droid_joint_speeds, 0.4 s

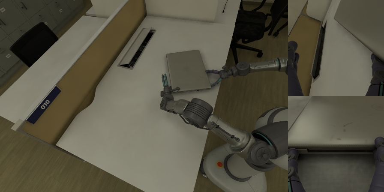R joints 91 24 72 82 2 -13 -7, 438 63 816, 30 91 -29, 95 -29 8, 83, tips 0 -51 95, 8 50 97, -8 50 96. L joints 129 33 -7 84 106 -51 -129, 499 300 854, 90 -40 -17, -28 -25 -93, 83, tips 0 49 96, 8 -49 97, -8 -50 97. Torso joints 150. Camera -19 525 1577, 56 -8 -83, -35 -93 -15

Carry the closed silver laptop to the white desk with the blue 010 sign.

[-0.04, -0.27, -0.01, -0.62, 0.02, -0.32, 0.03, 0.05, 0.000, 0.000, 0.000, 0.000, 0.000, 0.000, 0.000, 0.000, 0.000, -0.31, -0.13, 0.16, -0.52, -0.06, 0.08, 0.33, 0.00, 0.000, 0.000, 0.000, 0.000, 0.000, 0.000, 0.000, 0.000, 0.000, 0.000]
